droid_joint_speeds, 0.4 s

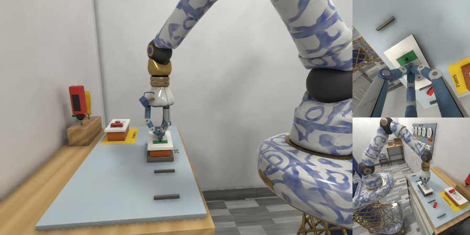R joints -14 39 -50 106 38 52 8, 476 -176 93, 1 0 -100, 49 -87 1, 1, tips 0 -10 147, 7 4 146, -7 3 145. Torso joints 511. Base. Camera 495 409 302, -12 -96 -27, -99 12 1

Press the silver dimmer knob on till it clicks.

[0.25, 0.00, 0.01, -0.24, -0.09, 0.29, -0.11, 0.73, 0.000, -0.045, 0.000, 0.039, 0.021, -0.005, -0.033, 0.016, -0.005, 0.001, 0.000, 0.000, 0.000]
